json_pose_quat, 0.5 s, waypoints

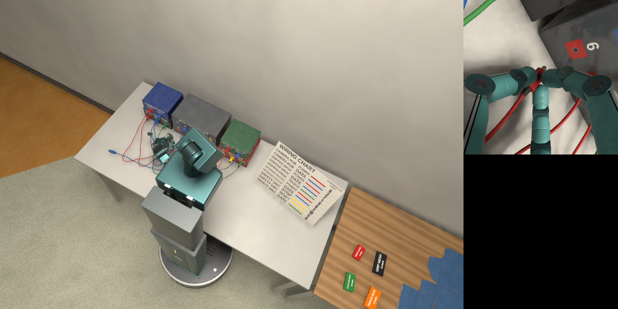R 370 389 843, 83 4 -56, 32 -85 41, 8, tips 0 -14 152, 8 5 150, -11 7 152. Base. Camera -345 -269 2449, 44 16 -88, 47 -88 8
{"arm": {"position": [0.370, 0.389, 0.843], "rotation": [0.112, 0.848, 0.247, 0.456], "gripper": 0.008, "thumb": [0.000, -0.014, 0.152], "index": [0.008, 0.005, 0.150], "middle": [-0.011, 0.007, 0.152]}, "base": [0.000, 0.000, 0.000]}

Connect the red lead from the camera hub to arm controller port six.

{"arm": {"position": [0.363, 0.391, 0.821], "rotation": [0.111, 0.848, 0.248, 0.455], "gripper": 0.004, "thumb": [0.000, -0.012, 0.151], "index": [0.009, 0.006, 0.151], "middle": [-0.009, 0.005, 0.151]}}
